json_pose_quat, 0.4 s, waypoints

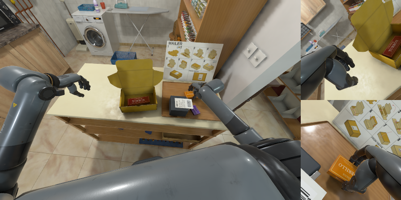R 519 -422 884, 1 0 -100, 99 -12 1, 52, tips 16 11 124, 26 79 125, 6 80 124, -16 80 121. L 517 248 1083, 8 -3 -100, -90 42 -9, 26, tips 16 -25 124, 25 -68 125, 6 -68 124, -15 -69 121. Base. Head -12 55. Camera 122 -16 1478, 56 -12 -82, -21 -98 0
{"right": {"position": [0.519, -0.422, 0.884], "rotation": [0.003, 0.748, 0.663, 0.007], "gripper": 0.052, "thumb": [0.016, 0.011, 0.124], "index": [0.026, 0.079, 0.125], "middle": [0.006, 0.080, 0.124], "ring": [-0.016, 0.080, 0.121]}, "left": {"position": [0.517, 0.248, 1.083], "rotation": [0.026, -0.538, 0.842, -0.036], "gripper": 0.026, "thumb": [0.016, -0.025, 0.124], "index": [0.025, -0.068, 0.125], "middle": [0.006, -0.068, 0.124], "ring": [-0.015, -0.069, 0.121]}, "base": [0.000, 0.000, 0.000], "head": [-0.209, 0.959]}

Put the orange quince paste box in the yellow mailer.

{"right": {"position": [0.518, -0.400, 0.954], "gripper": 0.037, "thumb": [0.020, 0.052, 0.113], "index": [0.025, 0.056, 0.120], "middle": [0.006, 0.066, 0.122], "ring": [-0.016, 0.075, 0.120]}, "left": {"position": [0.516, 0.248, 1.084], "gripper": 0.027}, "head": [-0.212, 0.957]}
